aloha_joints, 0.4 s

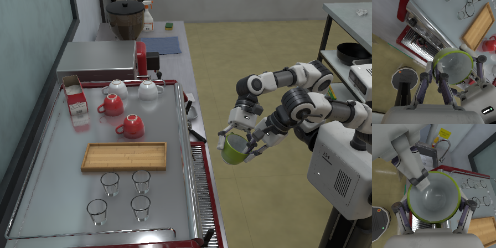R joints 164 -15 69 55 -56 -85, 632 13 1590, 55 59 -59, 83 -35 42, 85. L joints 159 -14 48 24 -81 29, 609 46 1599, 44 -25 -86, 22 -90 38, 6. Torso joints 815. Camera 1115 708 2321, -34 -73 -60, -91 42 1
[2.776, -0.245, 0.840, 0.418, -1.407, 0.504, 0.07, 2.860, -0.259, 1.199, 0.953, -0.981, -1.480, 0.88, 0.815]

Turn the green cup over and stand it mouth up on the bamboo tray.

[2.780, -0.247, 0.849, 0.423, -1.396, 0.502, 0.27, 2.860, -0.261, 1.201, 0.955, -0.981, -1.480, 0.78, 0.815]
